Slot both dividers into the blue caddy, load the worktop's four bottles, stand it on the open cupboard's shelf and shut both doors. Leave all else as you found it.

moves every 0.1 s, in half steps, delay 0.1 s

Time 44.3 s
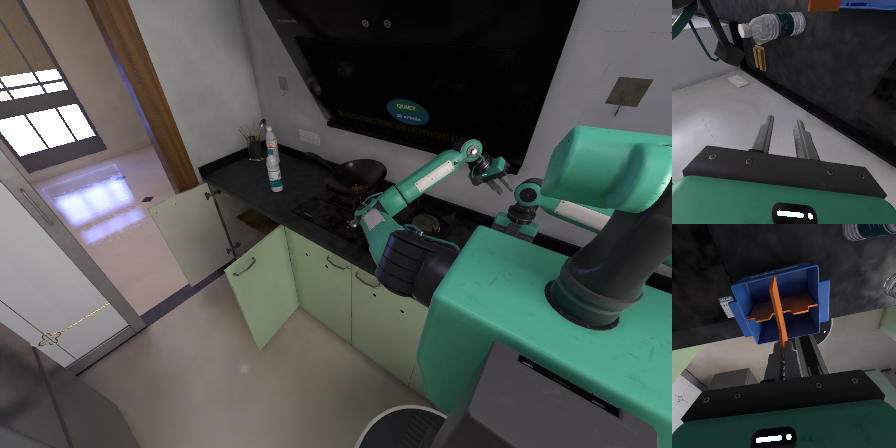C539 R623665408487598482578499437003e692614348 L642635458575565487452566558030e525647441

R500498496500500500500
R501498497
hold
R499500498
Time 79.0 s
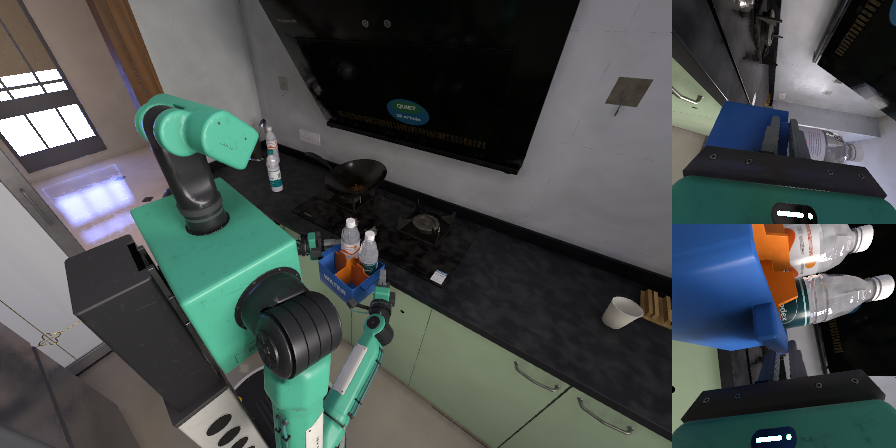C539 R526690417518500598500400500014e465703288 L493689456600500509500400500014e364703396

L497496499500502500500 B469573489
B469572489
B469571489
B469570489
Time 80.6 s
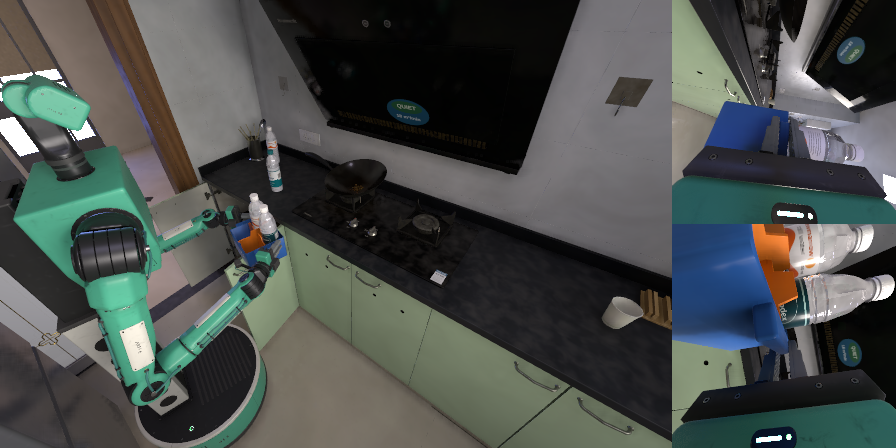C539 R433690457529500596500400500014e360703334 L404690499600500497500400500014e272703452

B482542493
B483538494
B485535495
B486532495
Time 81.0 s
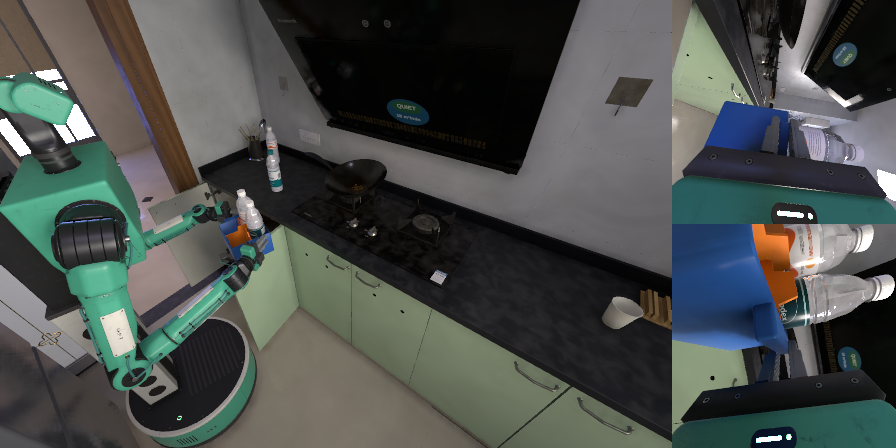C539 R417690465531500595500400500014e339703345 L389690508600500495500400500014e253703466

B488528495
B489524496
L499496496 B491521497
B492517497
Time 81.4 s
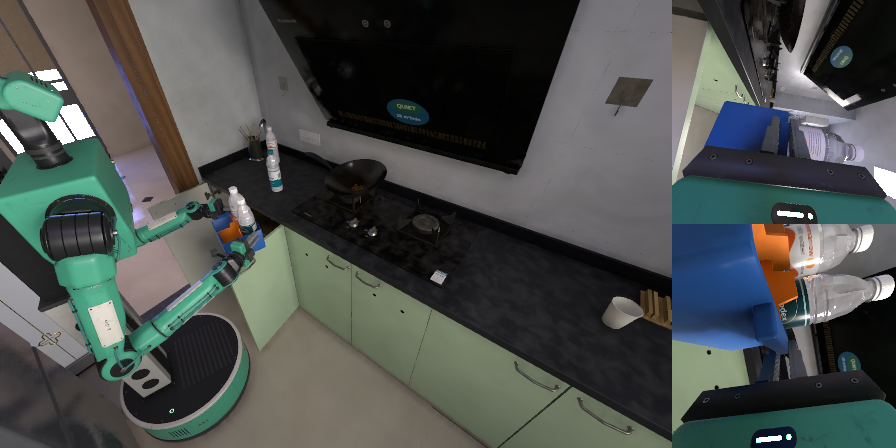C539 R408690470532500595500400500014e328703351 L380690513600500494500400500014e244703472

B494513498
B496510498
B498506499
hold
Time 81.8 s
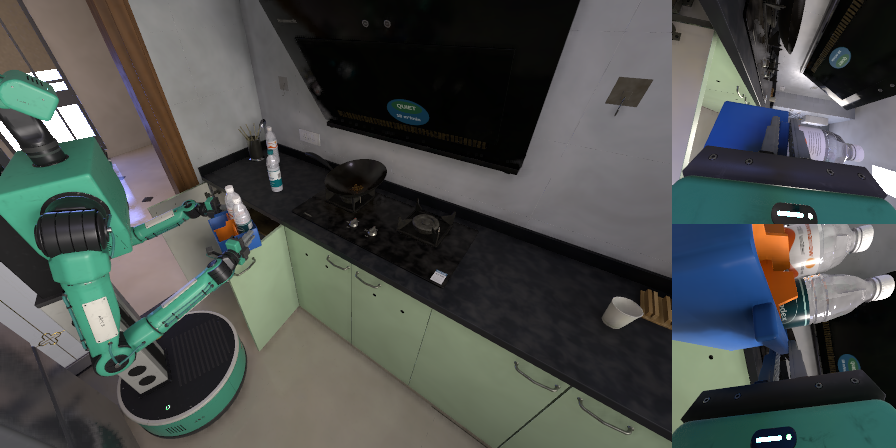C539 R404690472533500594500400500014e324703353 L377690515600500493500400500014e241703475

hold
hold
hold
hold
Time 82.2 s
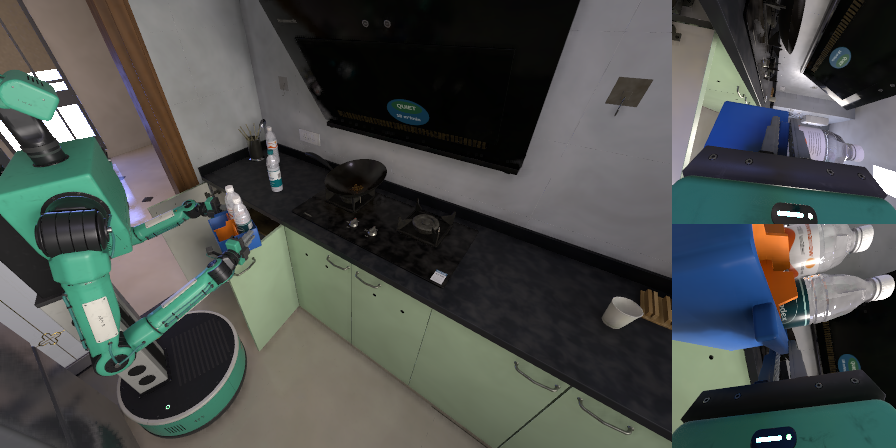C539 R404690472533500594500400500014e324703353 L377690515600500493500400500014e241703475

R497496499 L497496499500500500500 B501501501
B504505503
B510513507
B516521512
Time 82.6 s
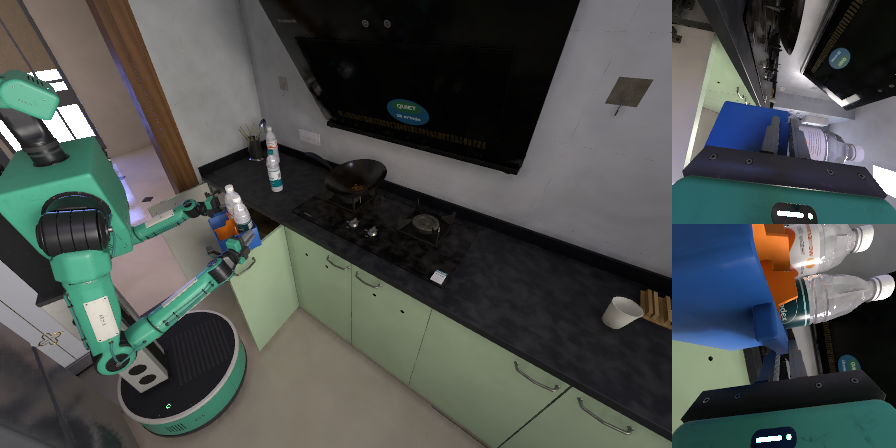C539 R404690475532500595500400500014e325703356 L376689518600500494500400499014e240703478

B522529517
B528537522
B533543526
B536548529
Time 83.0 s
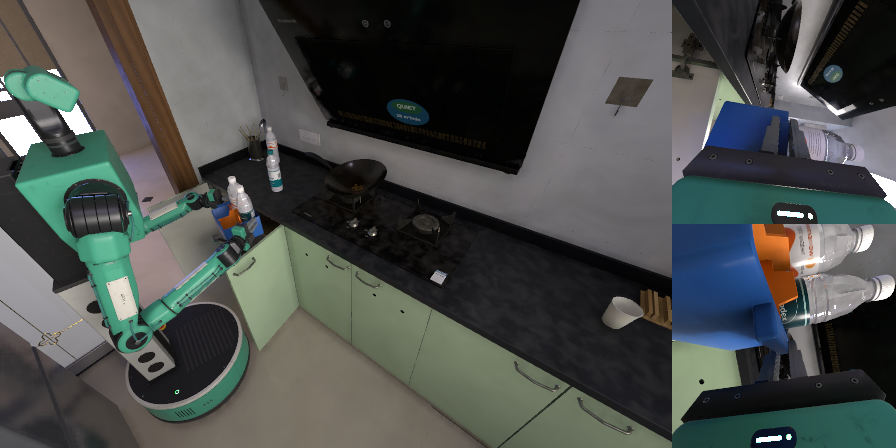C539 R402690501526500597500400500014e330703377 L371689542600500500500400500014e238703493

B539552531
B541556532
B542557533
B542557533
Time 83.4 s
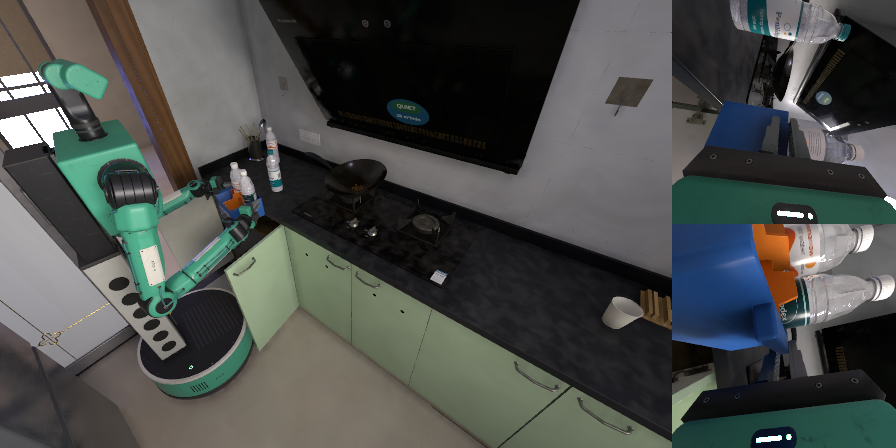C539 R396690534518500598500400500014e334703401 L363690573600500508500400500014e235703510

B542555533
B540553532
B537549529
B533545526
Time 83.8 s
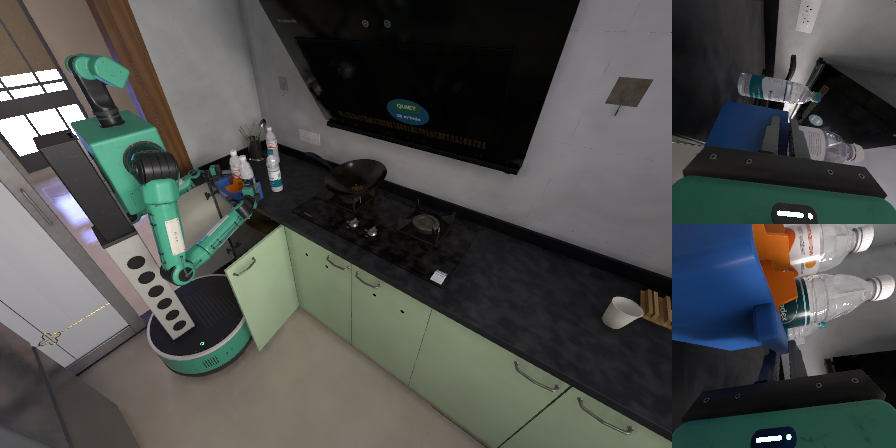C539 R385691577508500600500400500014e337703441 L348690612598500519500400500014e226703539

B529538523
B524531519
B518523514
B511516509
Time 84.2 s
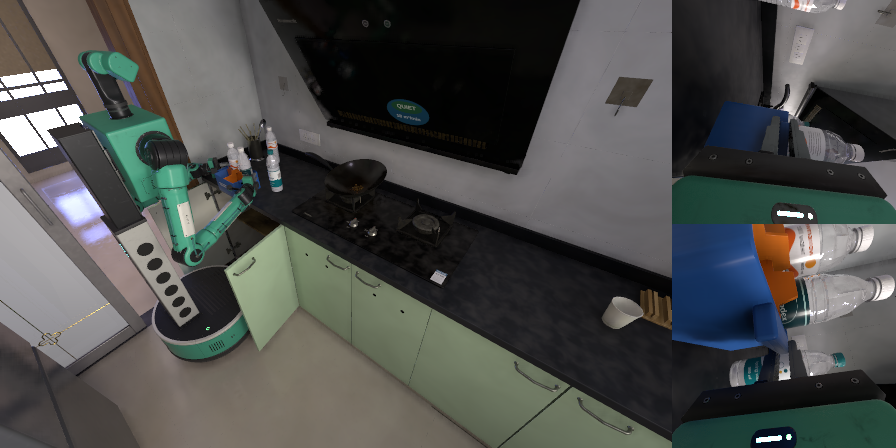C539 R377690600502500600500400500014e337703461 L338690632597500524500400500014e220703552

B505507504
hold
hold
hold
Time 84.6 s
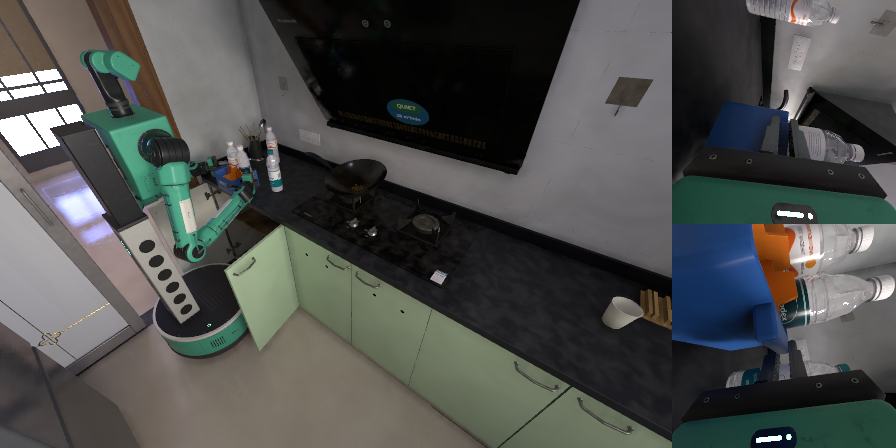C539 R376690601502500600500400500014e337703463 L337689634597500525500400500014e220703554

hold
hold
hold
hold
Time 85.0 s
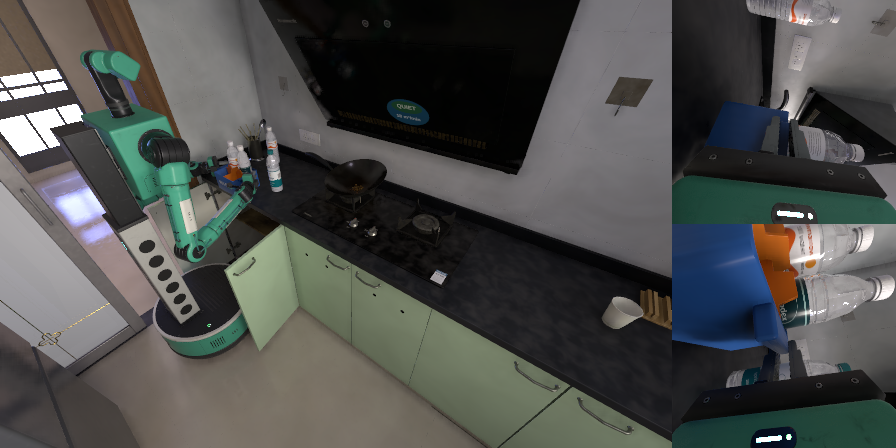C539 R376690602502500600500400500014e337703464 L337690634597500525500400500014e220703554

R503498520 L503498520
R507500547 L507500547
R511502573500502500500 L514504574500502500500
R512506581 L515508582
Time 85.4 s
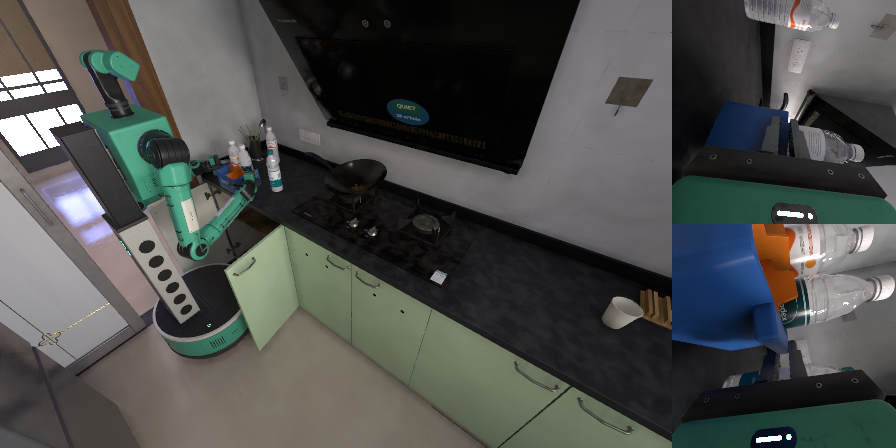C539 R378691610502500600500400500014e338705473 L339690643597500524500400500014e223705562

R509518567 L511518568
R505530545501502502500 L507528547
R501532519 L503530520
R499526503 L501526502
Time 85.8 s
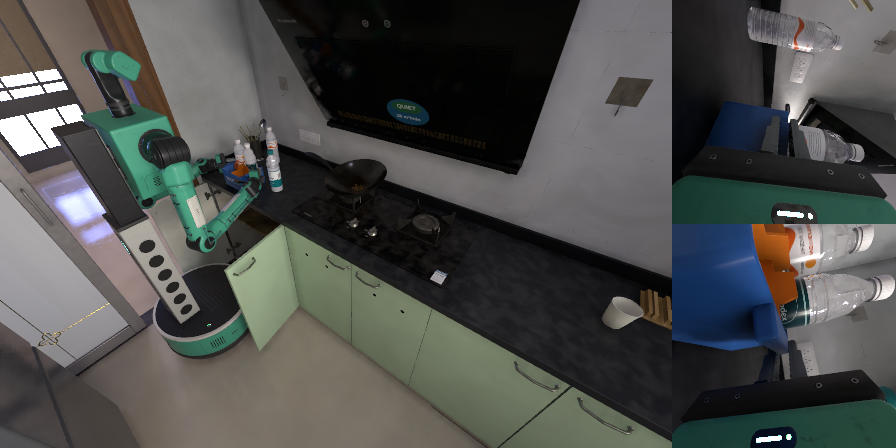C539 R379696622503500600500400500014e341707482 L340695655597500523500400500014e226706571

R499520496 L500520496498500501500
R499512496 L500512496
R499508498 L499506498
hold
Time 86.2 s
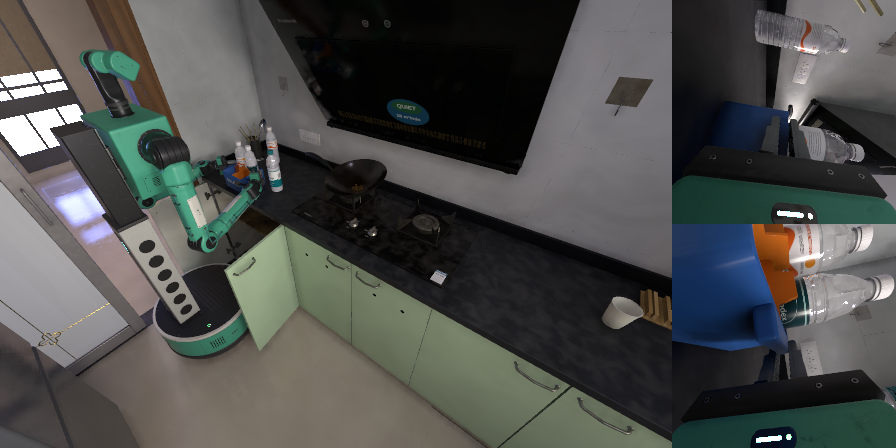C539 R379699622504500600501400500014e343706482 L340699655597500523500400500014e227706571

hold
R499510498500500500536
hold
hold
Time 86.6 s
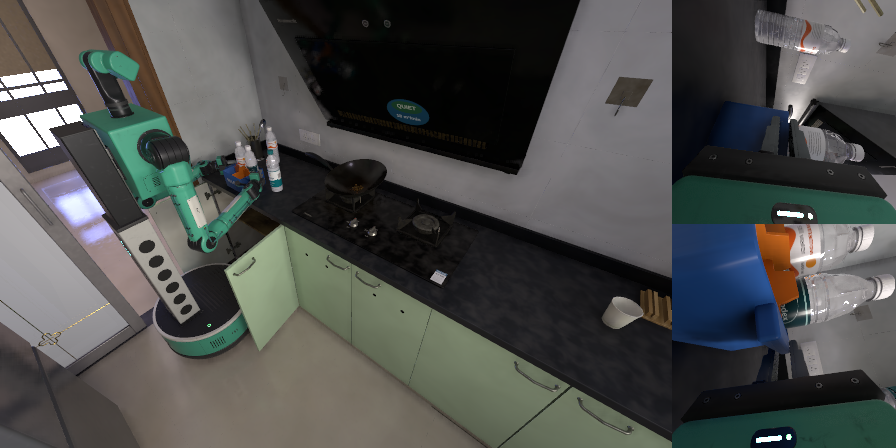C539 R379700621503501600501400501028e343707482 L340699655597500523500400500014e227706571

hold
R499496492
R497494471
R497492448499498498500e494494451
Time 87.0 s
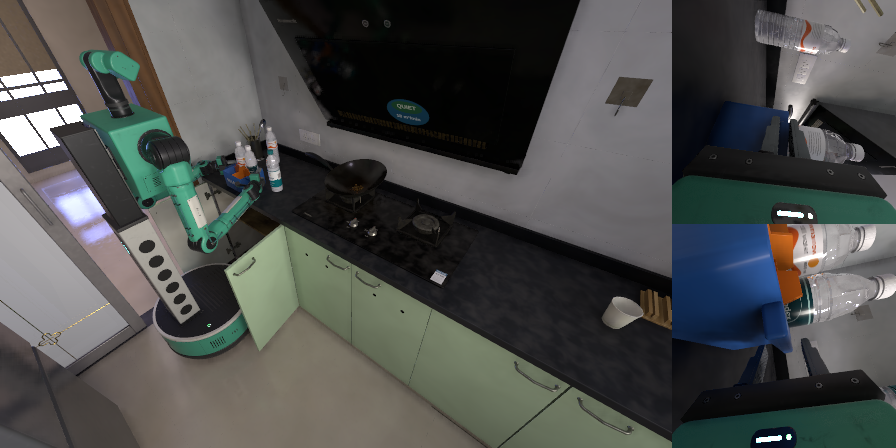C539 R379700619504500600501400500050e343706479 L340699655597500523500400500014e226706571

R498486423496494484500
R499478415490490469500
R504462421485480454500
R507446435480472443500
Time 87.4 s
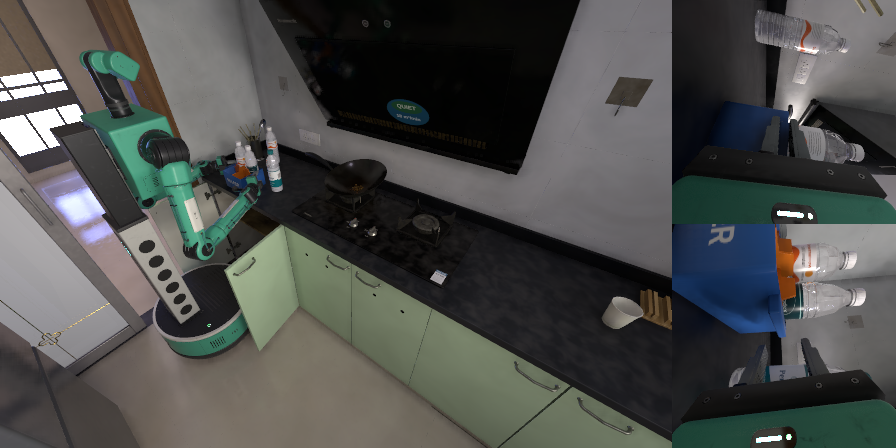C539 R379696603496507600481402506050e349703463 L340699655597500523500400500014e227706571

R513428450476468438500e607470465
R515418462473468440500
R520410475471466442500
R526408484472466444500
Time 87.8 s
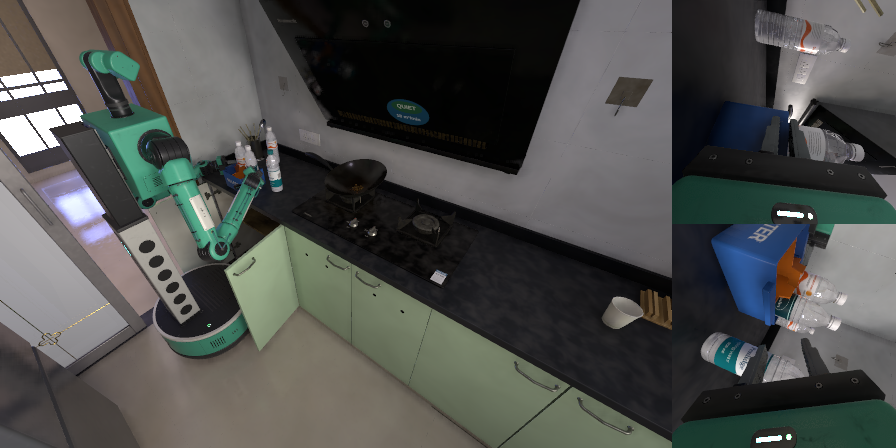C539 R383680595481530593440421514050e374695459 L340699655597500523500400500014e227706571

R531406492470466445500
R532408499470466445500
R538412509470464445500e647410593
R542420520473462446500
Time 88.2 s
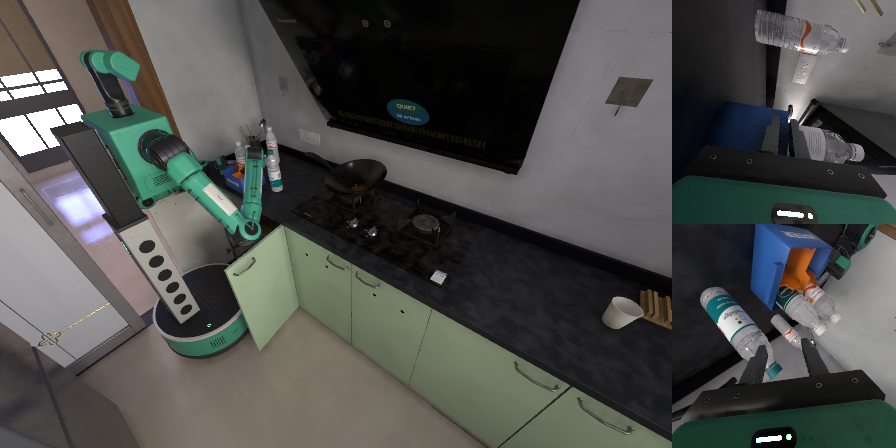C539 R389664594477554581414449510050e400684469 L340699655597500523500400500014e226706571

R548430535476460443500
R552444546478460442500
R547464550482464449500
R537480546487470462500
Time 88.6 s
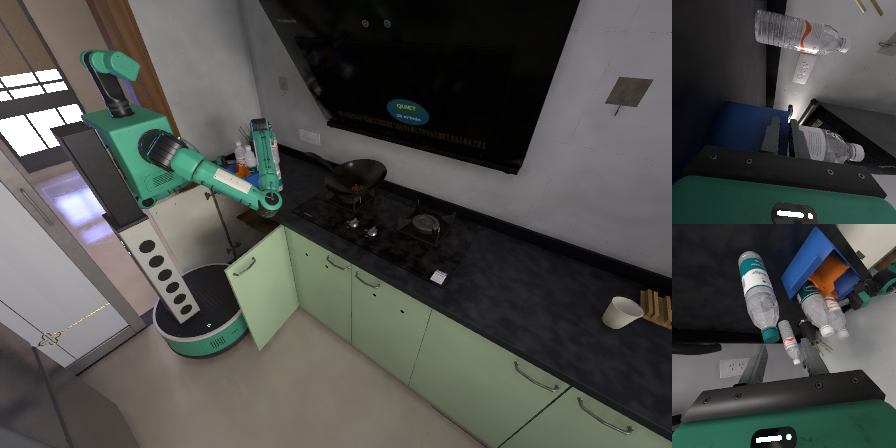C539 R401650604484577562401491486050e424661495 L340699655597500523500400500014e226706571

R521492526494482479500
R507496508499494492500
hold
R497498499
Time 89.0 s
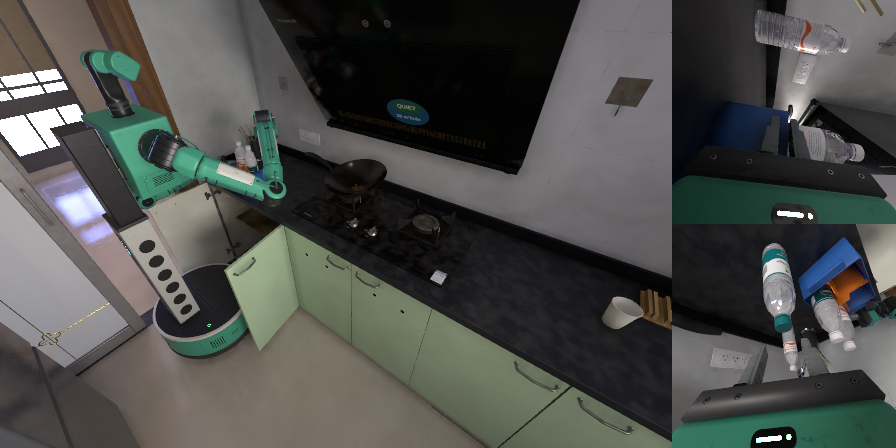C539 R404650607487580559402500478050e426658500 L340699655597500523500400500014e226706571

hold
hold
R498498501
R497498503
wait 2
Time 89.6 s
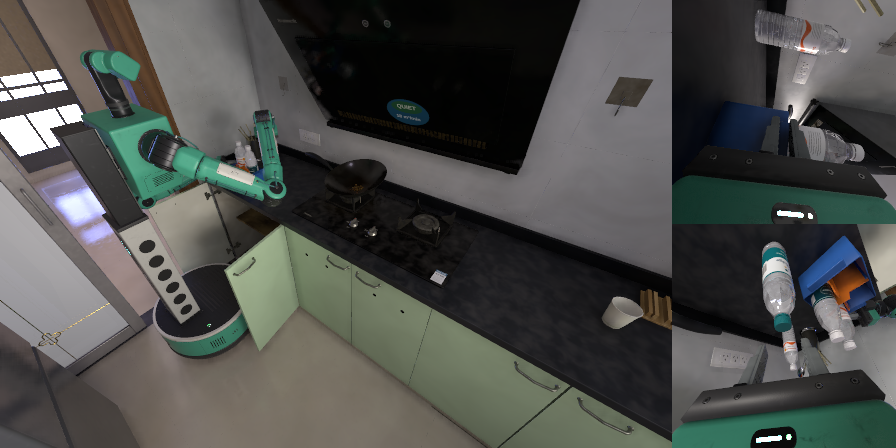C539 R404649608487580559402500478050e426658501 L340699655597500523500400500014e226706571

hold
R497498499500500500510
hold
hold
hold
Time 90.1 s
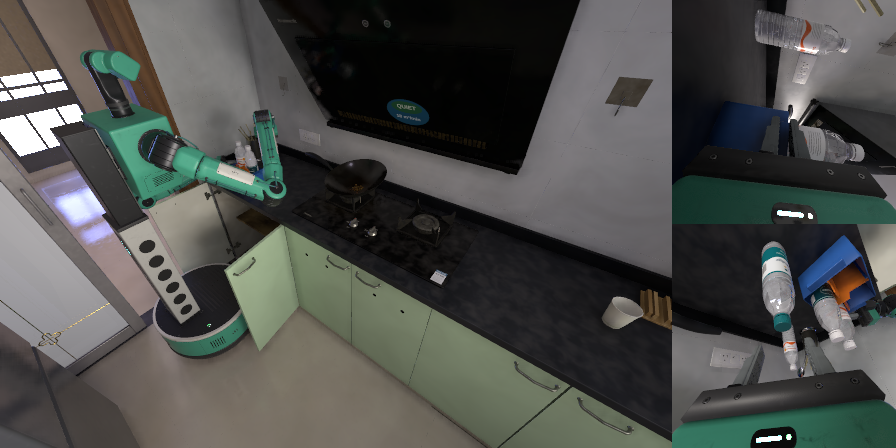C539 R404649608487580559402500478060e426658501 L340699655597500523500400500014e226706571

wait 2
R498512505
R495526510
R494538517
R493542520
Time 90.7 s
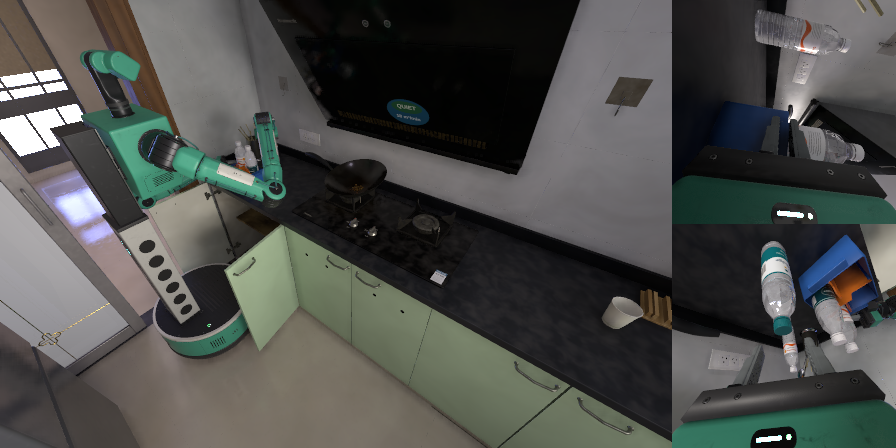C539 R403654610487580559402500478060e425660501 L340699655597500523500400500014e226706571

R495546519
R495544515
R494536513
R495528510
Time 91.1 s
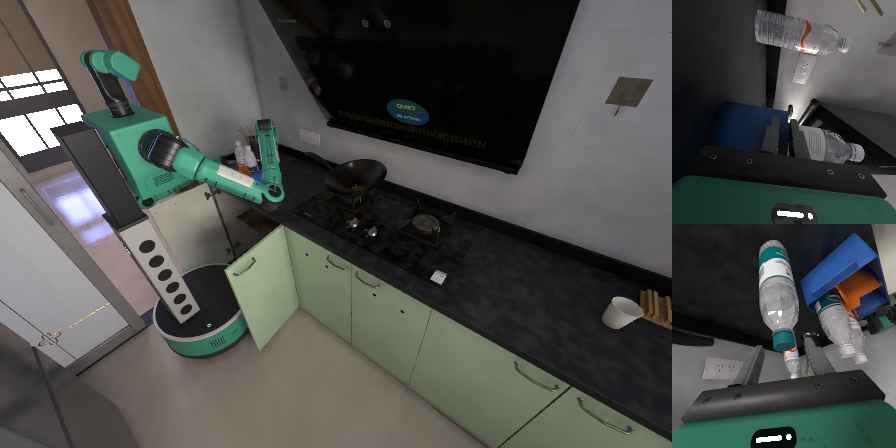C539 R402663613487580559402500478060e423663501 L340699655597500523500400500014e226706571

R498516507
hold
hold
hold
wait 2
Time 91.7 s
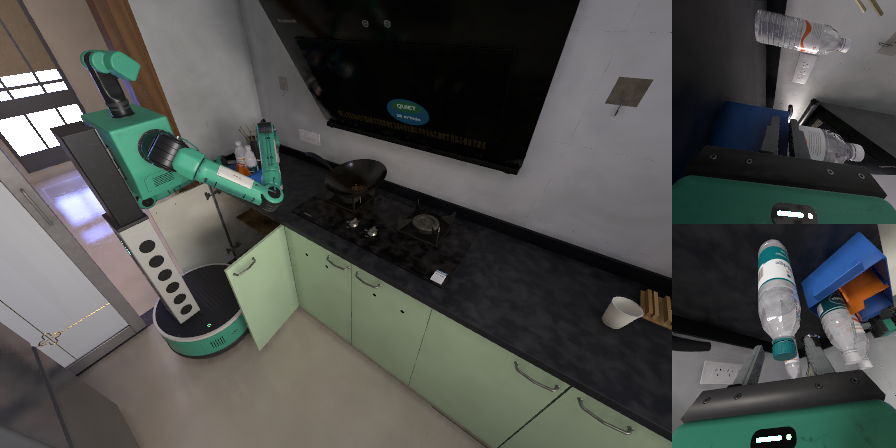C539 R402666614487580559402500478060e421665501 L340699655597500523500400500014e226706571

R499498496
hold
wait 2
R498498501500500500460
R498498501500500500460
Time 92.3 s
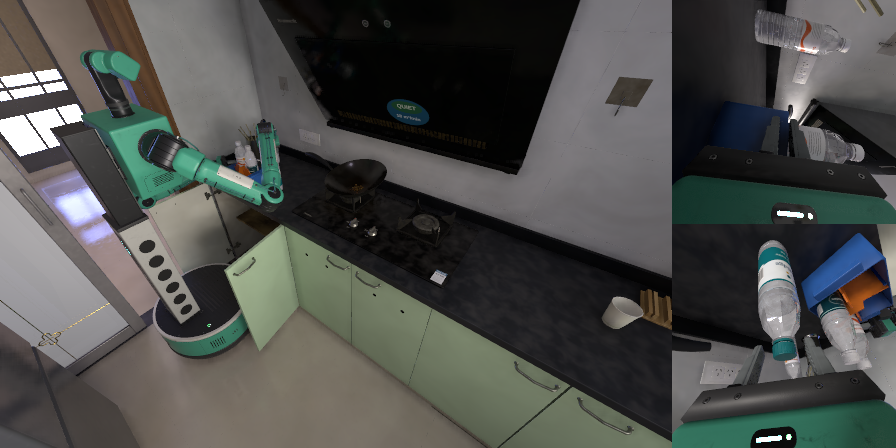C539 R402666614487580559402500478052e421665501 L340699655597500523500400500014e226706571

R497498499500500500460
R499498498500500500469
hold
hold
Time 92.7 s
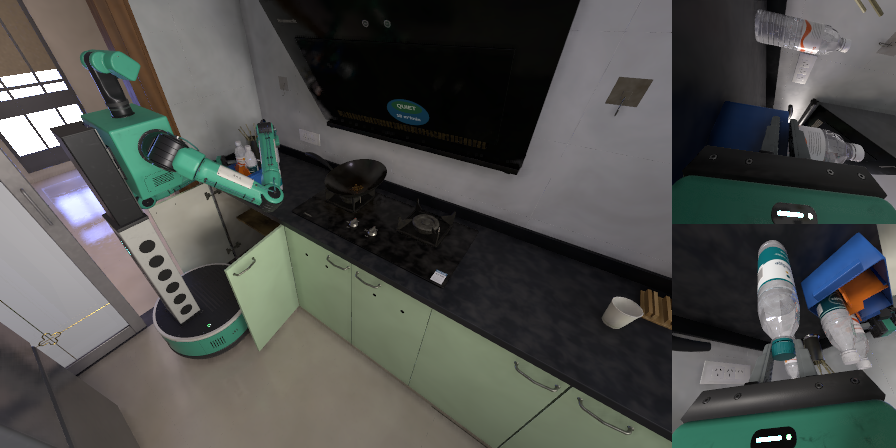C539 R402666614487580559402500478030e421665501 L340699655597500523500400500014e226706571

R497490499
R497476499
R495452498500500500500
R492428495497498503500
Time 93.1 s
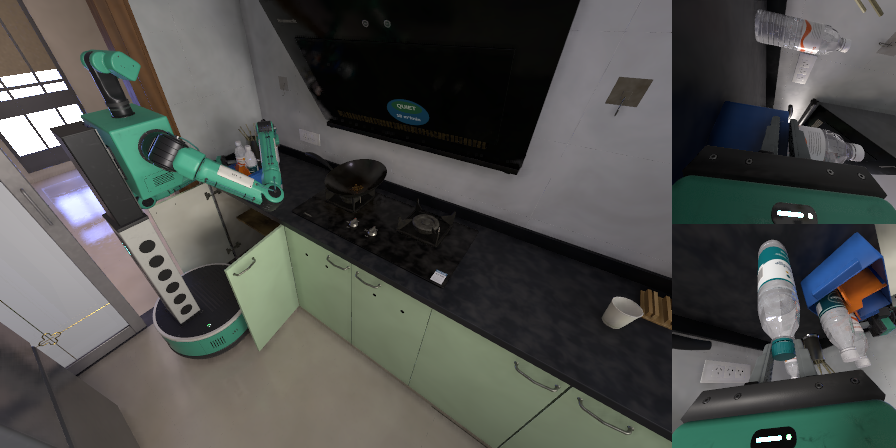C539 R402662614486580559402500478030e422663503 L340699655597500523500400500014e226706571

R480412488491496510500
R468402484485492517500
R452404480483490517500
R438410479485492517500
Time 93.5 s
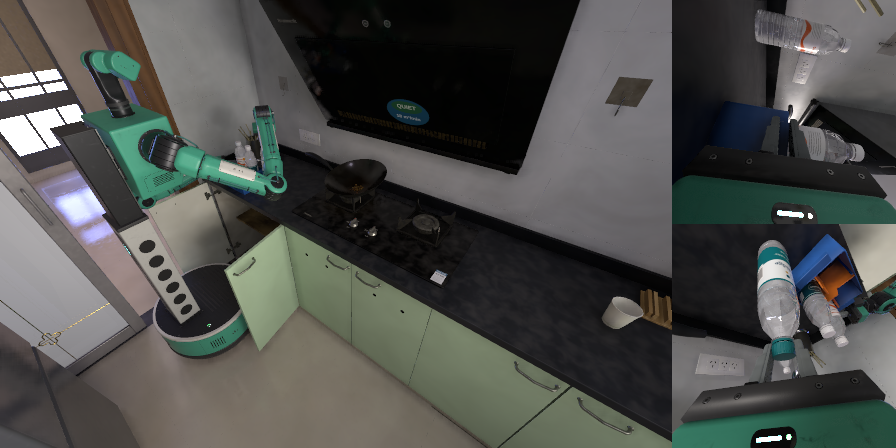C539 R397646612478583552404490475030e425657510 L340699655597500523500400500014e226706571

R424426480487494511500e514452546
R411442487494498507500e508456544
R404462494500500500500e496474546
R399476505507502495500
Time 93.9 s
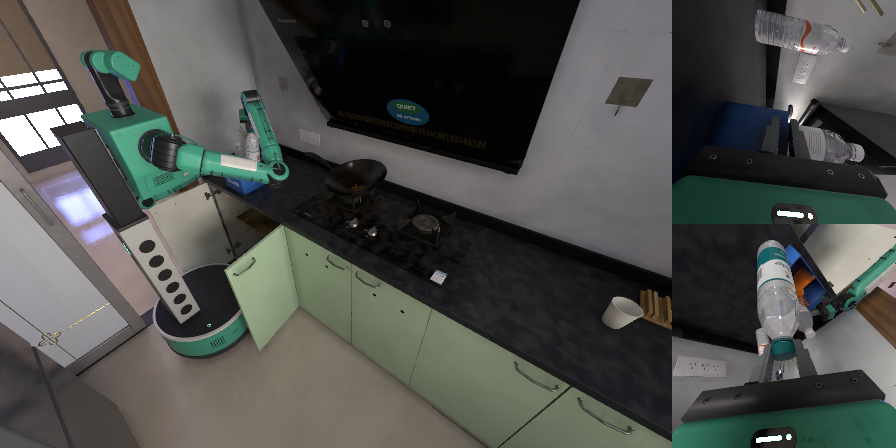C539 R379632609472584546405483473030e427646523 L340699655597500523500400500014e226706571

R398486514511506489500
R399490522516506485500
R411492524516506485500
R427494522514506486500
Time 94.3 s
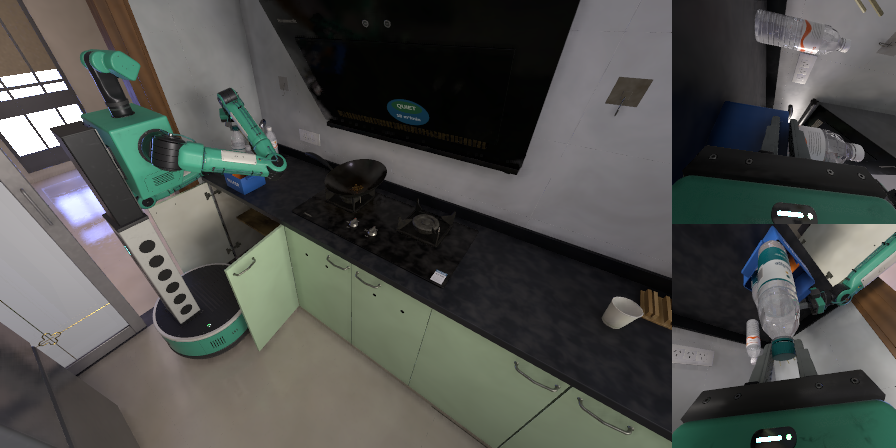C539 R359630613483581555403495477030e422644537 L340699655597500523500400500014e226706571

R451496512509504490500e488480537
R478496504e501484513
Re504492500
R501496497
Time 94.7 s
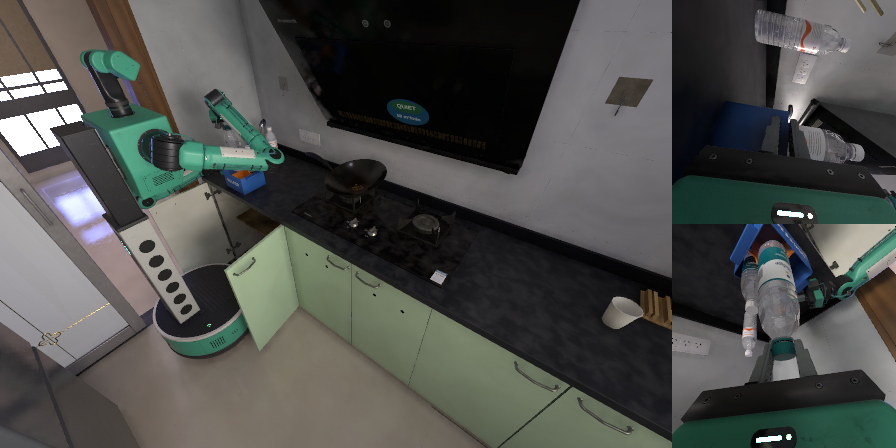C539 R352630615487580559402500478030e420641542 L340699655597500523500400500014e226706571

hold
hold
R499504498
R501516497503500501500
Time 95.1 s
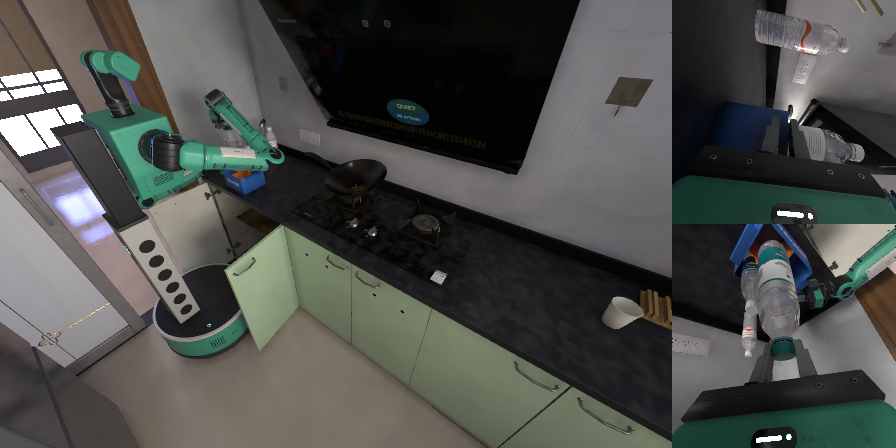C539 R352630616487580559402500478030e420642542 L340699655597500523500400500014e226706571

R501524497
R501526497
R503522501
R504520505
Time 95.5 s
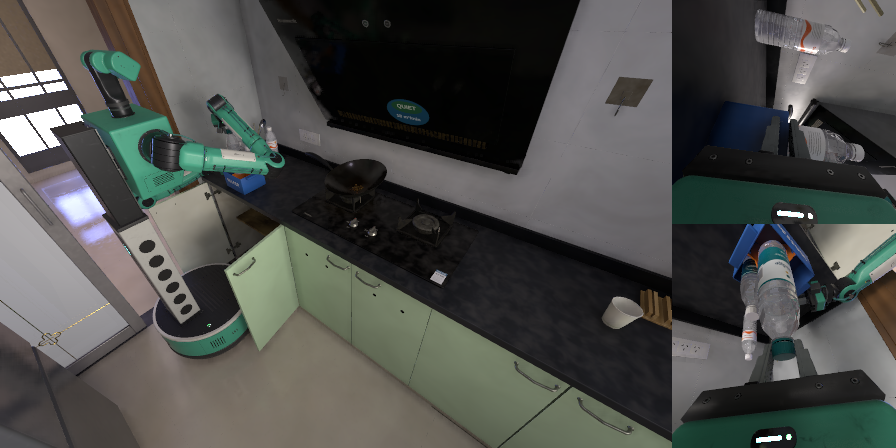C539 R353636616487579559402500478030e420646538 L340699655597500523500400500014e226706571

R504524505
R501538502
R499560496
R497578493
